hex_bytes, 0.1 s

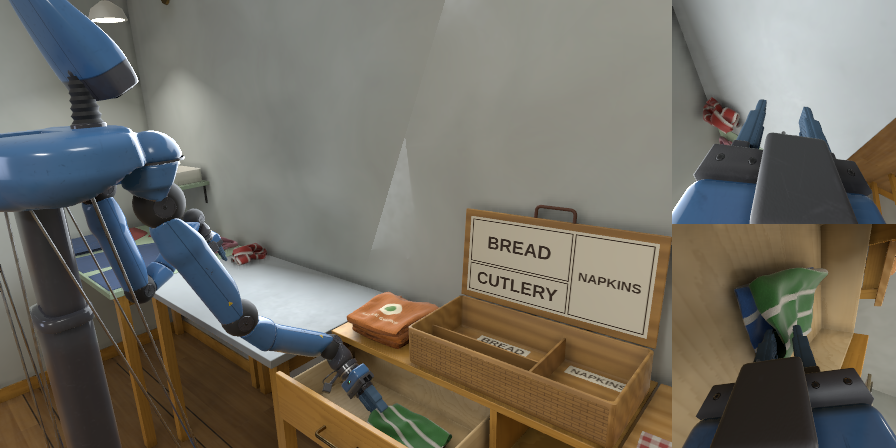R 60 866 1150, 57 59 -57, 41 -81 -43, 26. L -508 616 1770, 18 91 38, -68 39 -62, 49. Base. Camera 1547, -2 27 96, 100 7 0

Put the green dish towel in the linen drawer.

7FA7D978A830806800B9F8008008008008008007AD800800800
